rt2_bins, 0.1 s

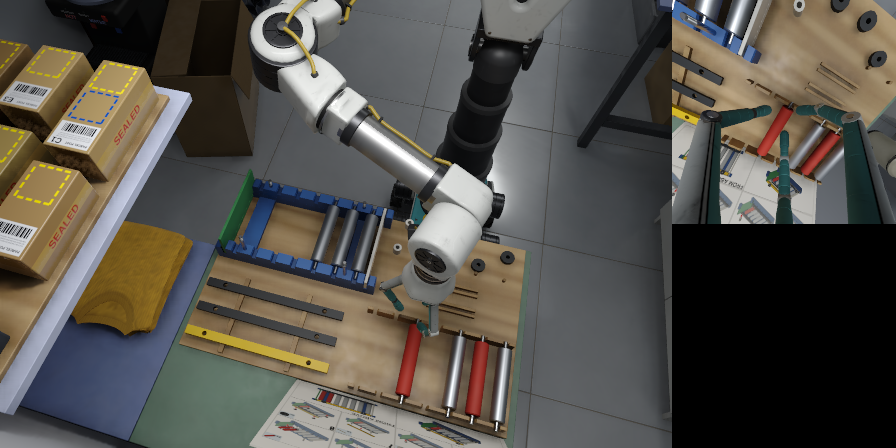R 588 -67 883, -1 0 -100, 2 100 0, 43, tips 0 -28 199, 24 14 199, -23 14 199. Base. Camera 921 -117 1765, -47 -14 -87, -26 96 -2

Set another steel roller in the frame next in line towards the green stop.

0 139 144 123 128 128 128 192 128 128 128 128 128 128 128 128 128 128 128 128
